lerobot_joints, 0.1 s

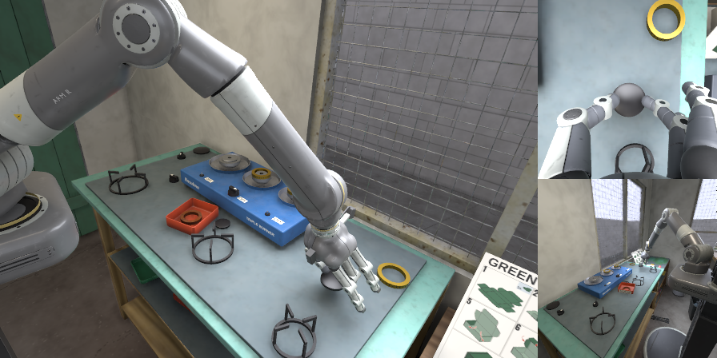R joints 37 48 0 92 20 31 17, 632 -363 945, 35 0 -94, 6 -100 2, 37, tips 0 -26 176, 30 97 175, 0 35 179, -30 98 175. Torso joints 867. Base. Camera 125 -688 1515, 57 66 -48, 77 -63 5
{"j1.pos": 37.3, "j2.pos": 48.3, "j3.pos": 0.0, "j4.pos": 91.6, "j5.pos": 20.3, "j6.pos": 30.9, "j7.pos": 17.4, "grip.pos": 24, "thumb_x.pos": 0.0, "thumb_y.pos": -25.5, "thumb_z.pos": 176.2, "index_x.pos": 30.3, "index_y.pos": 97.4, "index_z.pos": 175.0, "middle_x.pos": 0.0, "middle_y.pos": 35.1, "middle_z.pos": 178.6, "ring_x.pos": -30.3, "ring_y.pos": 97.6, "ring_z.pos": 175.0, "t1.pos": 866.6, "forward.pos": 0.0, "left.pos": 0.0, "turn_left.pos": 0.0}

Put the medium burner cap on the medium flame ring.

{"j1.pos": 31.6, "j2.pos": 44.5, "j3.pos": -1.6, "j4.pos": 95.1, "j5.pos": 20.5, "j6.pos": 30.2, "j7.pos": 22.1, "grip.pos": 15, "thumb_x.pos": 0.0, "thumb_y.pos": -18.5, "thumb_z.pos": 174.2, "index_x.pos": 30.3, "index_y.pos": 96.4, "index_z.pos": 175.0, "middle_x.pos": 0.0, "middle_y.pos": 23.1, "middle_z.pos": 175.6, "ring_x.pos": -30.3, "ring_y.pos": 96.6, "ring_z.pos": 175.0, "t1.pos": 866.6, "forward.pos": -0.2, "left.pos": 0.0, "turn_left.pos": 0.0}
